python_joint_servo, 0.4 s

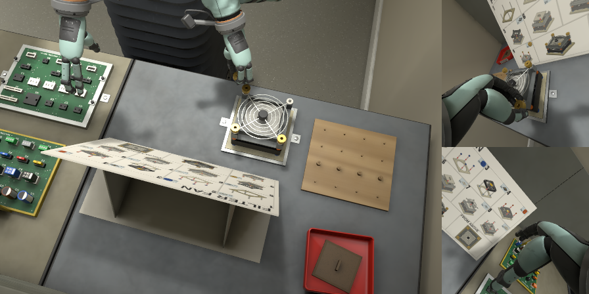R joints 122 25 -119 104 -126 59 -81, 462 16 245, 0 0 -100, 100 0 0, 81, tips 13 -10 103, 18 89 104, 3 90 105. L joints -2 26 -18 136 45 -143 121, 323 286 121, 1 -1 -100, -68 -73 0, 15, tips 14 -26 105, 20 -53 105, 5 -54 105. Torso joints 375. Base. Camera 841 386 933, -38 -10 -92, -25 97 0
right.servo_j([2.122, 0.437, -2.076, 1.815, -2.193, 1.027, -1.410])
right.gripper.move(0.081)
right.move_thumb(0.013, -0.010, 0.103)
right.move_index(0.018, 0.089, 0.104)
right.move_middle(0.003, 0.090, 0.105)
left.servo_j([-0.028, 0.450, -0.310, 2.377, 0.783, -2.493, 2.116])
left.gripper.move(0.015)
left.move_thumb(0.014, -0.026, 0.105)
left.move_index(0.020, -0.053, 0.105)
left.move_middle(0.005, -0.054, 0.105)
torso.move(0.375)
base.move(0.000, 0.000, 0.000)

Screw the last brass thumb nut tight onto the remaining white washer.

right.servo_j([2.122, 0.435, -2.076, 1.813, -2.192, 1.027, -1.410])
left.servo_j([0.126, 0.084, 0.173, 2.085, 0.551, -2.767, 2.341])
left.gripper.move(0.000)
left.move_thumb(0.014, -0.031, 0.104)
left.move_index(0.019, -0.050, 0.104)
left.move_middle(0.006, -0.053, 0.105)
